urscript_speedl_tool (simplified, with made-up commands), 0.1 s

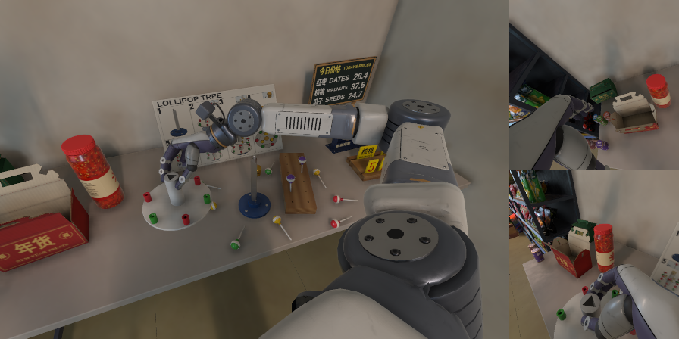R -188 390 403, -41 73 -55, -80 0 60, 25, tips 15 26 124, 23 65 125, 7 67 125, -10 42 56, -22 42 51. L -481 85 237, 0 100 0, 75 0 -66, 96, tips 15 12 123, 21 -106 124, 4 -106 125, -13 -107 122, -28 -104 102. Base. Head -48 42. Camera 632, 0 66 75, 100 0 0

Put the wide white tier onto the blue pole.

right: speedl(in_tool([0.008, -0.063, -0.224, 0.26, -0.01, -0.28]), a=5)
right: rq_move(228)
right: set_thumb([0.000, 0.000, 0.000])
right: set_index([0.000, 0.000, 0.000])
right: set_middle([0.000, 0.000, 0.000])
right: set_ring([0.000, 0.000, 0.000])
right: set_little([0.000, 0.000, 0.000])
left: speedl(in_tool([0.000, 0.000, 0.000, 0.00, 0.00, 0.00]), a=5)
left: rq_move(0)
left: set_thumb([0.000, 0.000, 0.000])
left: set_index([0.000, 0.000, 0.000])
left: set_middle([0.000, 0.000, 0.000])
left: set_ring([0.000, 0.000, 0.000])
left: set_little([0.000, 0.000, 0.000])
set_base([0.000, 0.000, 0.00])
set_head([0.00, 0.00])
